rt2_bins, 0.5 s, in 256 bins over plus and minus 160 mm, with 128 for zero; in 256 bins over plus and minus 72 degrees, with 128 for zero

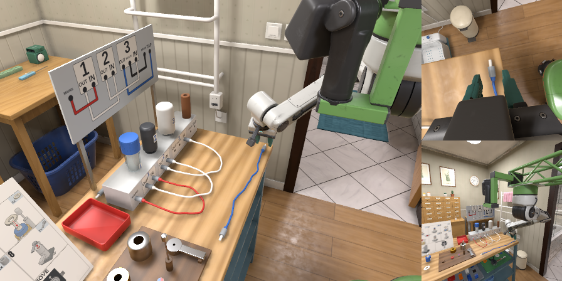R 618 -278 59, -2 -45 -89, -100 3 0, 38. Base. Camera 466 644 712, 30 -75 -58, -93 -37 0

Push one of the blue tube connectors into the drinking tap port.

0 129 127 114 127 128 127 151 128 128 128
